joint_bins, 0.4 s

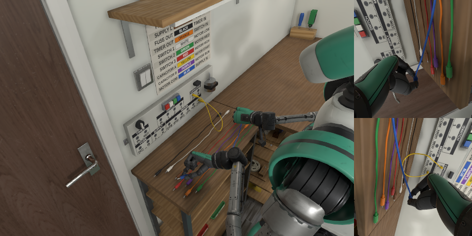R joints 6 43 -40 129 -29 -79 2, 439 -245 84, 41 -77 -50, 87 49 -5, 0, tips 13 36 126, 16 57 127, 6 45 64, -10 43 56, -22 42 51. L joints 17 36 -53 125 -33 -92 7, 430 193 83, 34 79 -51, -91 42 4, 0, tips 14 -36 124, 17 -58 125, 7 -45 63, -10 -43 56, -21 -42 51. Torso joints 283. Base. Camera 26 596 831, 56 -54 -63, -74 -66 -9

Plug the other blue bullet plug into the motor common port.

154 130 120 141 170 142 77 0 129 128 128 128 128 128 128 128 128 128 128 128 128 128 128 135 158 139 151 171 159 94 0 127 133 129 127 123 129 128 128 129 128 128 129 128 128 128 128 128 128 128
